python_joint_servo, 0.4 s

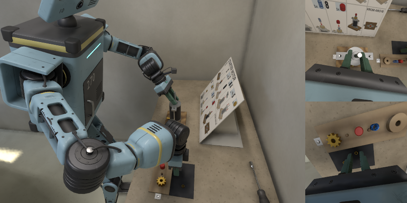R joints 83 50 -93 97 -107 73 -123, 456 -281 34, 0 0 -100, 13 99 0, 22. L joints 72 25 -74 118 -148 89 64, 459 34 152, 54 -18 -82, -31 -95 0, 25. Torso joints 487. Base. Camera 455 -745 695, -11 81 -57, 99 8 -9
right.servo_j([1.447, 0.870, -1.615, 1.698, -1.864, 1.277, -2.139])
right.gripper.move(0.022)
left.servo_j([1.249, 0.444, -1.297, 2.061, -2.583, 1.550, 1.117])
left.gripper.move(0.025)
torso.move(0.487)
base.move(0.000, 0.000, 0.000)

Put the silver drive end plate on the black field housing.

right.servo_j([1.448, 0.870, -1.614, 1.698, -1.864, 1.278, -2.139])
left.servo_j([1.251, 0.441, -1.297, 2.057, -2.577, 1.554, 1.115])
left.gripper.move(0.043)
